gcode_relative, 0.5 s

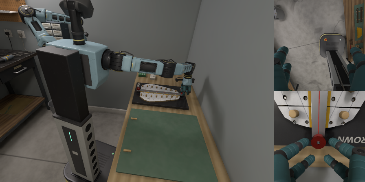R 447 -634 59, 3 -8 -100, 96 27 0, 35, tips 18 -26 131, 19 25 131, -19 17 128, -19 -17 129. L 343 227 293, 0 0 -100, 0 -100 0, 112, tips 19 66 131, 19 -66 131, -19 -66 131, -19 66 131. Base. Camera -622 -590 678, 80 27 -54, 35 -93 5

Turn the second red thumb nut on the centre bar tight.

T1 G91 G1 X10.2 Y14.9 Z1.3 A0.3 B0.2 C62.1 S34.6
T1 M100 (thumb) 0.0 1.6 0.0
T1 M100 (middle) 0.0 1.9 0.5
T1 M100 (ring) 0.0 -1.9 0.4
